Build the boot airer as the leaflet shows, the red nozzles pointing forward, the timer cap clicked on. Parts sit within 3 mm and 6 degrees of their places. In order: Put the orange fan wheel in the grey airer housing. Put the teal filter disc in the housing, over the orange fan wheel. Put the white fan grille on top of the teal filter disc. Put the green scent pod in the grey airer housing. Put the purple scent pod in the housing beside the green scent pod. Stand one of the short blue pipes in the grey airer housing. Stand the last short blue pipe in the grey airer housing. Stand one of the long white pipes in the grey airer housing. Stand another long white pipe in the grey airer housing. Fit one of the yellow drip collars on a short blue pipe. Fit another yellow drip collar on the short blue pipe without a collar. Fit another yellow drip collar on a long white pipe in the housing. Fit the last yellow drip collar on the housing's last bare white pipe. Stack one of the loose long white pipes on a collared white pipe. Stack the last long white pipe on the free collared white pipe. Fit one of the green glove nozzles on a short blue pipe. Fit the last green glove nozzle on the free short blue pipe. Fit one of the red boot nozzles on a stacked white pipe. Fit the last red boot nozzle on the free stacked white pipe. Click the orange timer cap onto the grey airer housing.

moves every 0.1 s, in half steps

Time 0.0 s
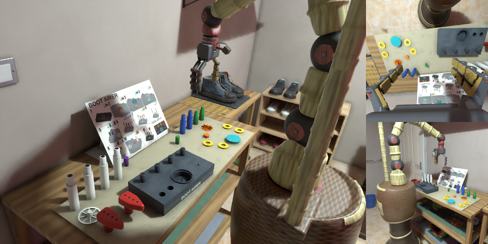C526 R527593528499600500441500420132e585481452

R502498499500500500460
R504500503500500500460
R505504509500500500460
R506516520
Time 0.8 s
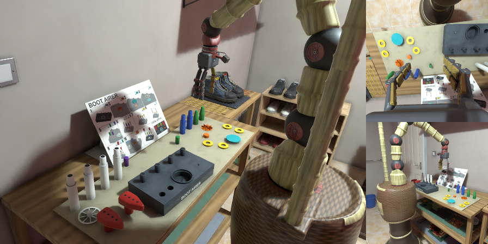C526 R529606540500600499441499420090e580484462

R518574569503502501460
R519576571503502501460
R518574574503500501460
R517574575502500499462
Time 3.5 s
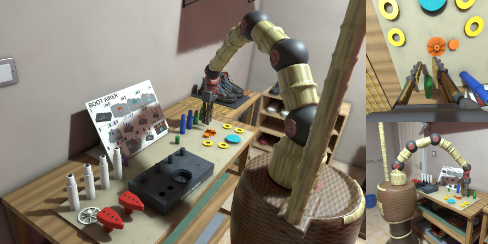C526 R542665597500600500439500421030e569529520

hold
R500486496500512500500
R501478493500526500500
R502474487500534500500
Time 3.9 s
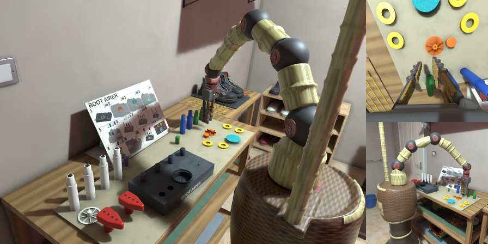C526 R542663597500600500430500429030e569528519

R505478484500538500500
R506482481500540500500
R506486481500540500500
R506488481500538500500
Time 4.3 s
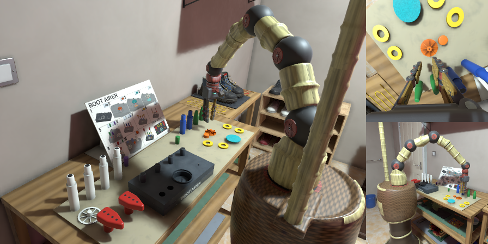C526 R543660593500600500413500451030e570524517

R506492481500538500500
R506492481500540500500
R505494479500540500500
R505496479500540500500
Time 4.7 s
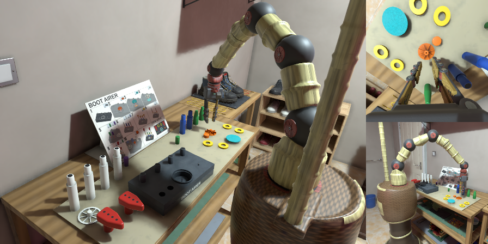C526 R544659590500600500402500478030e571522515

R505498479500538500500
R507502478499538498500
R507508478500538500500
R507516478500532500500
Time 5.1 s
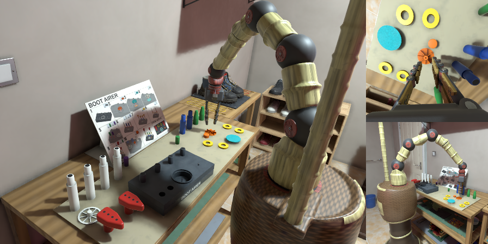C526 R546661586500600500400500506030e571521513

R505520479500522500500
R502518487500512500500
R502510495
hold
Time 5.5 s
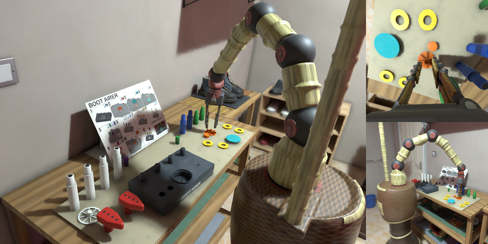C526 R546665584500600500401500514030e571522514

R501498497
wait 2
R501504497
R502514499
R502522499
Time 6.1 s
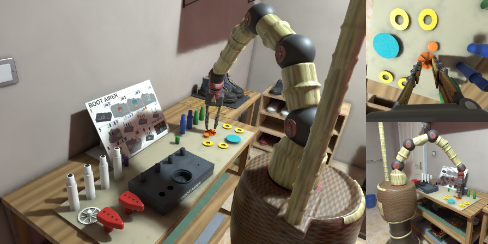C526 R546667584500600500401500513030e571523514

R502524499
R502516499
R501506497
hold
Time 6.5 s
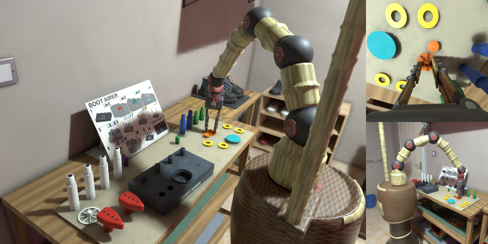C526 R546671585500600500401500513030e570526516

hold
hold
R501498497500500500477
hold
hold
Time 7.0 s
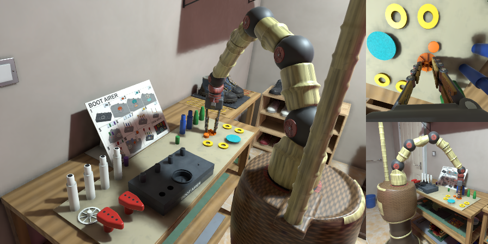C526 R546671584500600500401500513030e570526516

hold
hold
hold
hold
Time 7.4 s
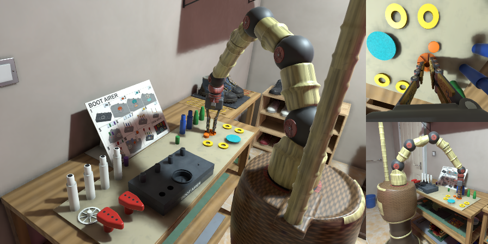C526 R546671584500600500401500513014e570526516

hold
R501492497
R501482497
R500468496
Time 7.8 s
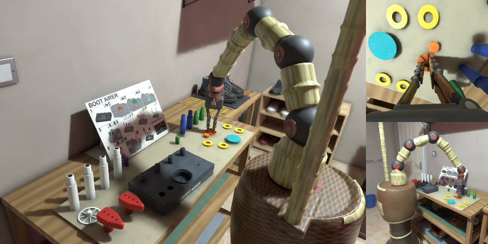C526 R546669584500600500401500513013e570525516

R498450483500496500500
R494438467500492500500
R488436438500486500500
R481440415500482500500
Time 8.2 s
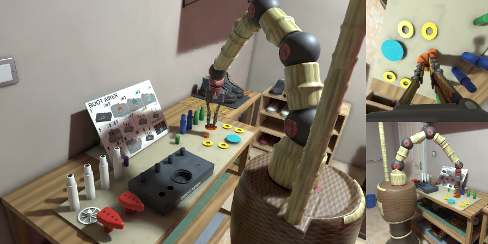C526 R545659578500600500400500508013e571516508

R477448399500478500500
R476456393497476499500
R474466390497472499500
R472470390497470499500
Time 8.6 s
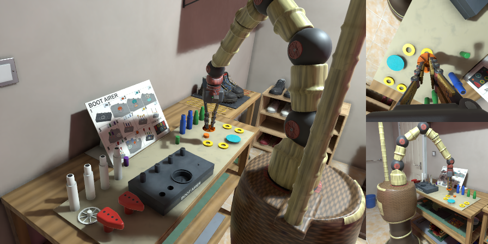C526 R539650553500600501401500487013e571504492

R471474389498468501500
R470476387498468501500
R468480388498466501500
R468484388496466500500
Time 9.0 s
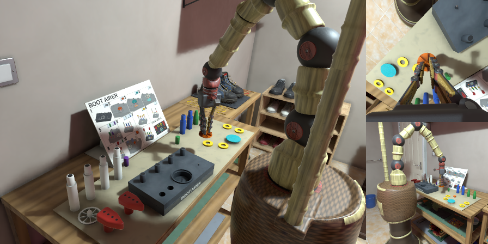C526 R533646530500600501406500465013e570496477

R467486389496466500500
R465488390498466501500
R464490388498468501500
R464492388498468501500
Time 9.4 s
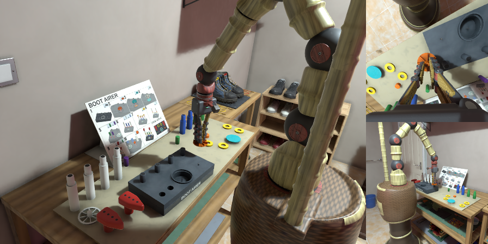C526 R525644507500600501417501444013e570492464

R460496390498468501500
R460498392496470502500
R458502393496474502500
R457506396496476502500
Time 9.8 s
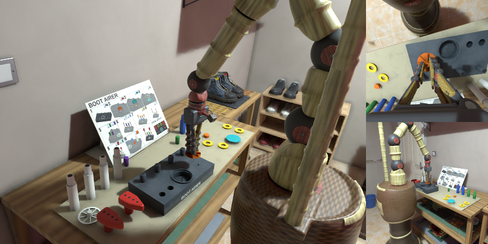C526 R516644485500600501430501428013e568490454

R457514405498480501500
R460520419498484501500
R470528443496490502500
R481530465496494502500
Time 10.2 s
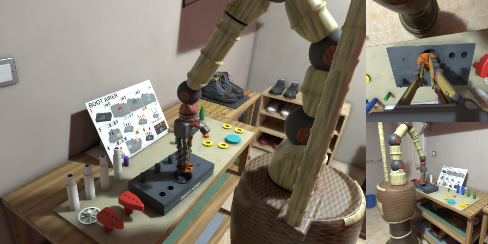C526 R509649470500600500438500422013e562492449

R492524484
R497514495
hold
hold
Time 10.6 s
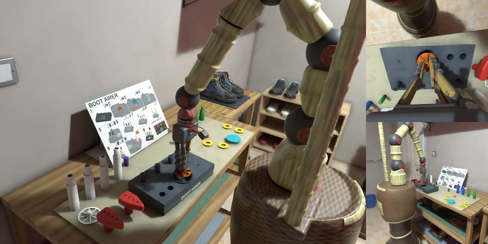C526 R508652468500600500439500421013e558494449

hold
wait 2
R504498503
hold
hold
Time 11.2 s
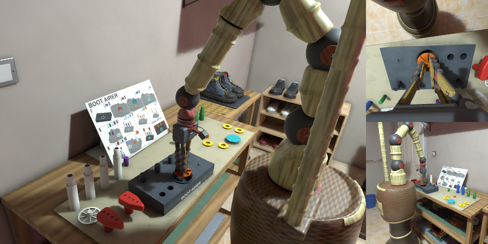C526 R508652469500600500439500421013e558494450

hold
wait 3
R502498499
R503500496
R503504496503500501500
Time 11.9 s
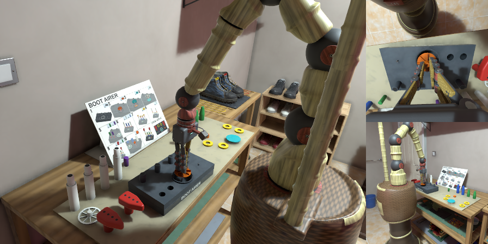C526 R508653468500600500439500421013e558494449

R503506496
R502508499
R503508501
R503508501
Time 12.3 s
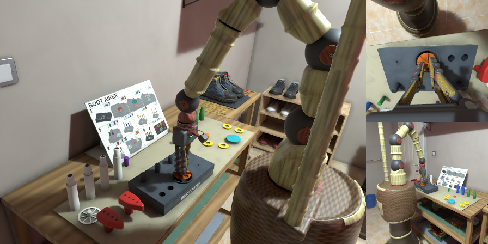C526 R508655468500600501439500421013e557495450

R503508501
R503510501
R502510499
R502508499
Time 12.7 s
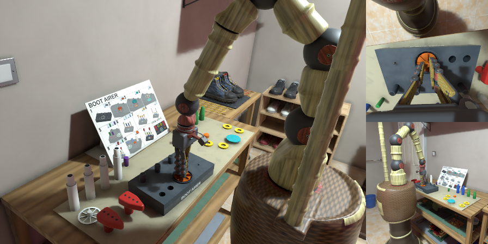C526 R508658468500600501439500421013e555496450

R503508501
R503508501
R503508501
R503508501
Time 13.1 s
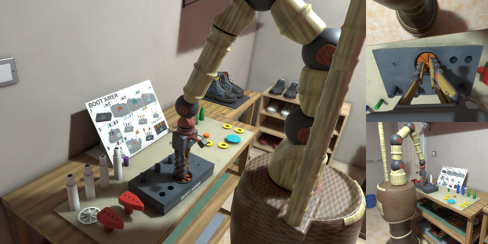C526 R508660468500600501439500421013e553498451

R503510501
R502510499
R502508499
R503508501
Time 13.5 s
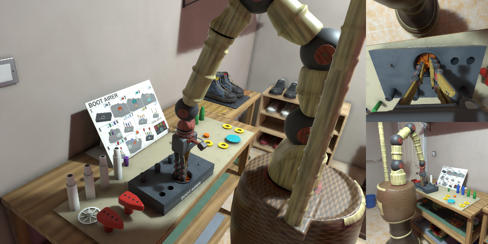C526 R507663468500600501439500421013e551499452

R503508501
R503506501
R503504501
hold
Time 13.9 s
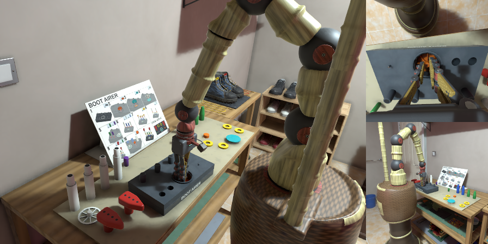C526 R507664468499600501439500421013e549500452

hold
R504500498500500500510
R504500500500500500508
hold
hold
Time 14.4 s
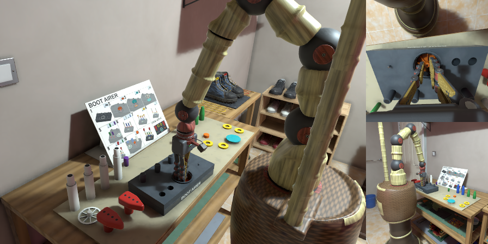C526 R508664468499600501439500421016e549500452

R503498501
hold
R502496499
R502488499
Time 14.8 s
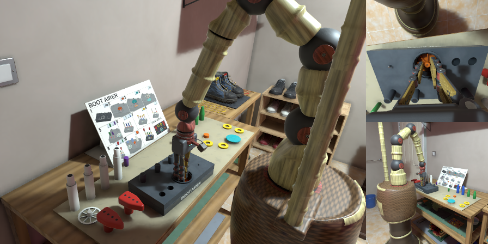C526 R508664468500600501439500421021e549500452

R502478499
R503466501
R504462500
R503470501
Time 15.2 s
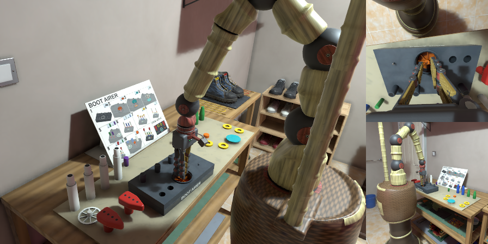C526 R508658468499600501439500421022e554497451

R503482501
R501490502
hold
hold
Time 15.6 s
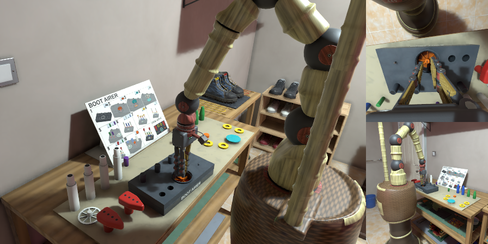C526 R508656468500600501439500421022e555496450

hold
R507486505500498500540
R512476514500498500540
R525472534498496501540
R539476554498494501540
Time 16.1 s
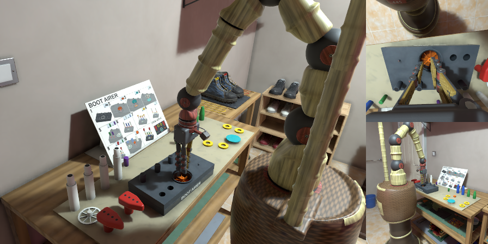C526 R510653471499600500440500420022e559494451

R554484573500492500540
R563490587502490499540
R566498592502486499540
R567502594502484499540
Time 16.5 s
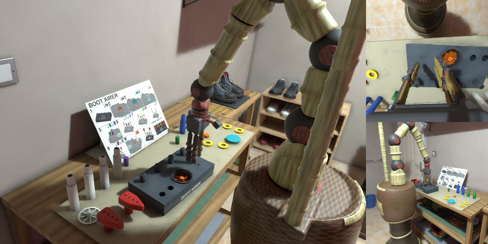C526 R520651486499600500445499417045e566492457

R567508594501484497540
R567510594502484499533
R567512594502484499500
R567512594502482499500
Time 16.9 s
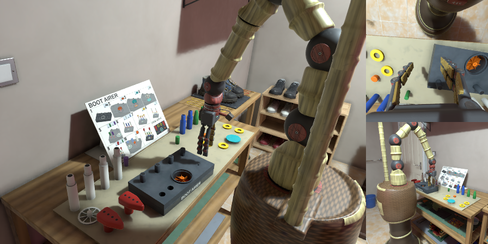C526 R535653508499600499457499410085e570494468

R567512594502482499500
R567514594504482498500
R567516594503482496500
R567516594501484497500
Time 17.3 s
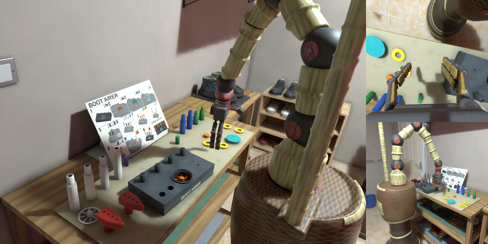C526 R549656528499600499469499405092e575498480

R564516593502484499500
R564516593504484498500
R566516592504486498500
R563516591502488499500
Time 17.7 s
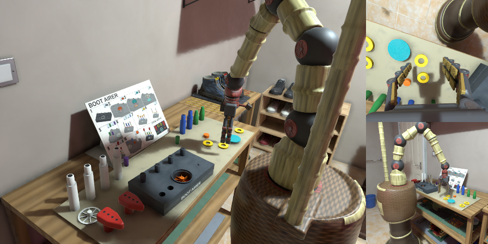C526 R562660547499600499480499402092e580504492

R557516583502490499500
R551516572504492498500
R539518554504494498500
R527518538
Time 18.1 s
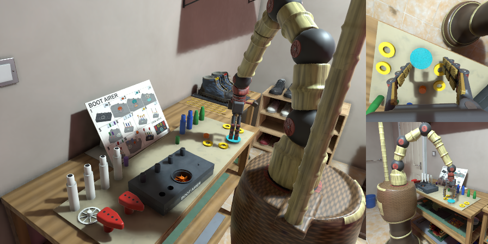C526 R572664562499600499485499401092e585511503

R513514520
R506508508
R502504499
hold
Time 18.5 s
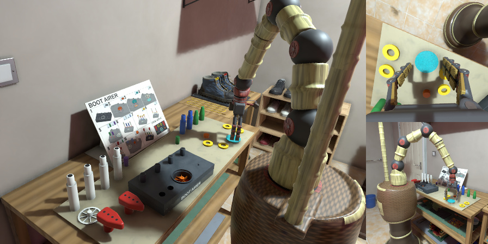C526 R575667566500600500486500401092e586513505

hold
R501496497
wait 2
R500496496
R499496494
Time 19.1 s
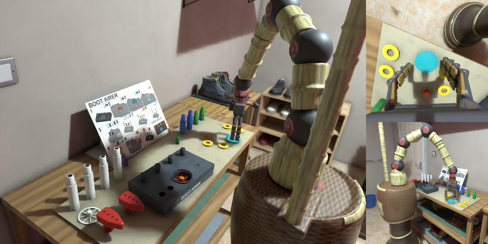C526 R575667566500600500486500401092e586513505

hold
hold
hold
R498510501
